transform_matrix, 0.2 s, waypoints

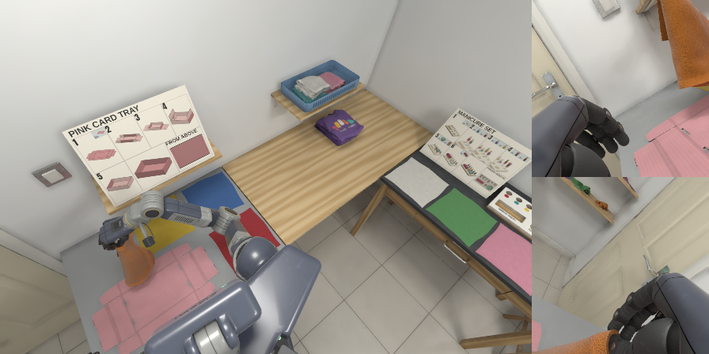R 548 -53 339, 26 19 -95, 53 79 31, 0, tips 15 42 122, 21 57 125, 4 56 124, -12 53 122, -28 55 109. L 423 253 120, 42 -41 -81, -73 37 -57, 35, tips 15 -22 124, 21 -72 125, 4 -72 125, -13 -73 122, -28 -75 109. Base. Camera -48 -7 1225, 28 -51 -81, -86 -51 2
right matrix: -0.805 0.533 0.260 0.548 0.584 0.789 0.191 -0.053 -0.103 0.305 -0.947 0.339; gripper: 0.000; thumb: 0.015 0.042 0.122; index: 0.021 0.057 0.125; middle: 0.004 0.056 0.124; ring: -0.012 0.053 0.122; little: -0.028 0.055 0.109
left matrix: -0.539 -0.729 0.422 0.423 -0.830 0.374 -0.414 0.253 0.144 -0.574 -0.806 0.120; gripper: 0.035; thumb: 0.015 -0.022 0.124; index: 0.021 -0.072 0.125; middle: 0.004 -0.072 0.125; ring: -0.013 -0.073 0.122; little: -0.028 -0.075 0.109
base: 0.000 0.000 0.000

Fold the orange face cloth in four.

right matrix: -0.758 0.595 0.268 0.544 0.635 0.767 0.093 -0.072 -0.150 0.241 -0.959 0.345; thumb: 0.016 0.053 0.118; index: 0.020 0.049 0.122; middle: 0.004 0.055 0.123
left matrix: -0.539 -0.729 0.422 0.423 -0.830 0.373 -0.414 0.253 0.145 -0.574 -0.806 0.120; thumb: 0.015 -0.021 0.124; little: -0.027 -0.075 0.109
